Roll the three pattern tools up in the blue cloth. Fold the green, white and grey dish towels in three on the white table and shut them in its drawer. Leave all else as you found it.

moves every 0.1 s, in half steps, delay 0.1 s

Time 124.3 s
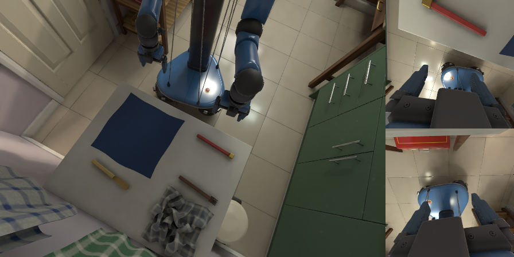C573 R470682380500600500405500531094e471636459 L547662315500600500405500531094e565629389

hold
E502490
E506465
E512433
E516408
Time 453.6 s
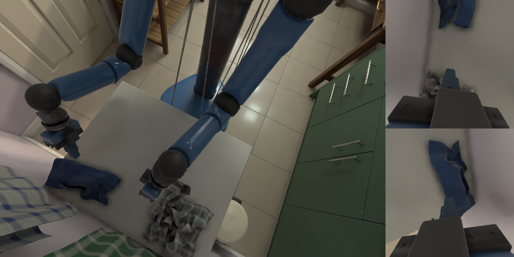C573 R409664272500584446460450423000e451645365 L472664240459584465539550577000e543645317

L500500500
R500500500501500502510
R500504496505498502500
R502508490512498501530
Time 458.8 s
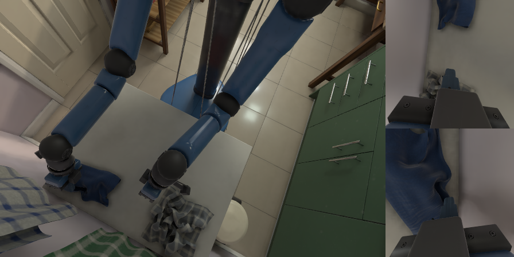C573 R402679244478584451474446420000e450630345 L472664240459585466540550577000e543644317

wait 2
R499502498
R500506496
R500508496
R498508496
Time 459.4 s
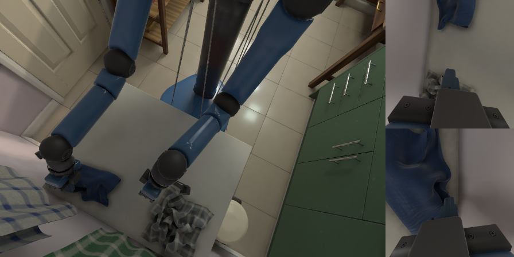C573 R401679244478584451474446420000e450629344 L472664240459585466540550577000e543644317

R498506496499500503500
R498506496
R500508496
R500506496
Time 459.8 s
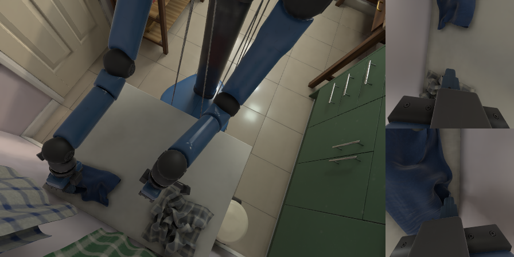C573 R401681243477584451475446420000e449628343 L472664240459585466540550577000e543644317

hold
hold
hold
R505500511504500498500
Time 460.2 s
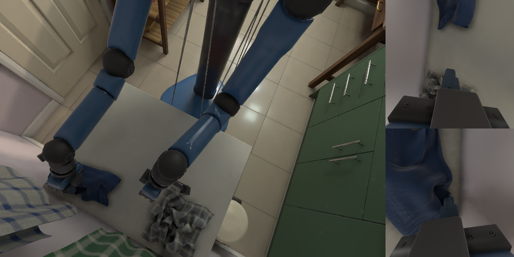C573 R401682242477584451475446420000e449628343 L472664240459585466540550577000e543644317

R513502521509500495500
R518502531513500491500
R523500540517500489500
R526502543518502491500
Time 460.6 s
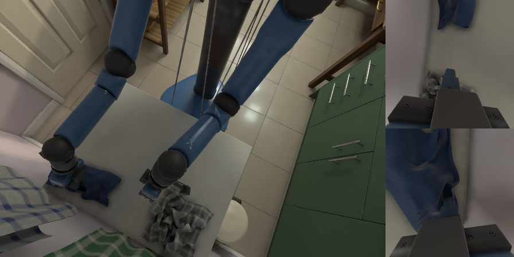C573 R404683247481588457472454416000e450629344 L472664240459585466540550577000e543644317

R530504541518502491500
R532502537513502491500
R534502537512504492500
R535500534511504495500
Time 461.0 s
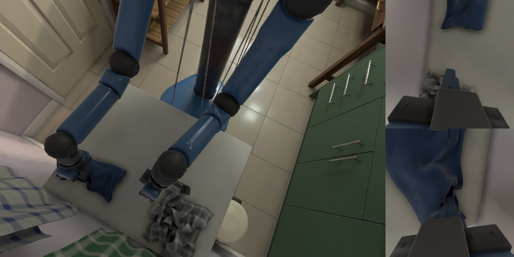C573 R411683256486594468468465412000e452633347 L472664240459585466540550577000e543644317

R536500531511504495500
R536500531510504493500
R537502533510504493500
R535502534511504495500
